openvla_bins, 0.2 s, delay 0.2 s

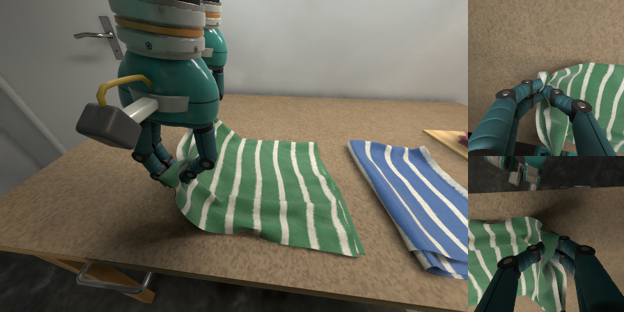R -75 24 220, -14 74 66, -98 -19 0, 0, tips 0 -6 146, 12 8 147, -12 10 147. L -72 -111 356, -14 69 71, 98 20 0, 0, tips 0 3 145, 12 -10 148, -12 -9 148. Base. Head 31 40. Camera 1053, 0 -76 -64

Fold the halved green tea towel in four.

138 126 125 128 124 133 0 128 128 128 128 128 128 128 128 128 141 125 123 133 124 133 0 128 128 128 128 128 128 128 128 128 128 128 128 128 128
